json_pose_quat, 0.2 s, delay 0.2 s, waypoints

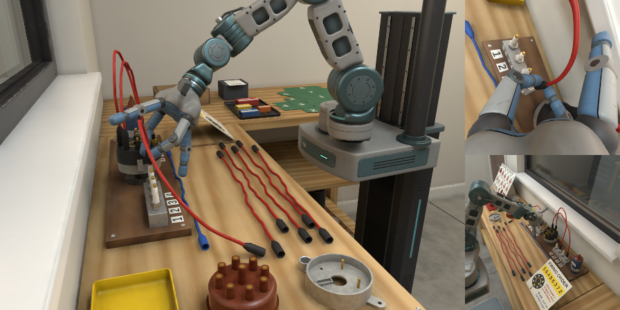R 650 148 988, 65 31 -69, 43 -90 0, 9, tips 0 -13 156, 112 0 148, 0 14 156, -112 0 147. Base. Camera 755 963 1283, -32 -88 -36, -94 34 -2
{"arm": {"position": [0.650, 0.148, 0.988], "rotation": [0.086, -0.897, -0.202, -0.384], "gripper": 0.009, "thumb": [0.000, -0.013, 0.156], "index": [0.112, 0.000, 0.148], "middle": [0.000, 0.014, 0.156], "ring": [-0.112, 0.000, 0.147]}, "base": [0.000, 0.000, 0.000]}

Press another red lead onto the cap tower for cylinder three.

{"arm": {"position": [0.625, 0.137, 1.023], "rotation": [0.086, -0.897, -0.200, -0.386], "gripper": 0.000, "thumb": [0.000, 0.009, 0.141], "index": [0.103, 0.000, 0.153], "middle": [0.000, -0.021, 0.131], "ring": [-0.101, 0.000, 0.154]}, "base": [0.000, 0.000, 0.001]}
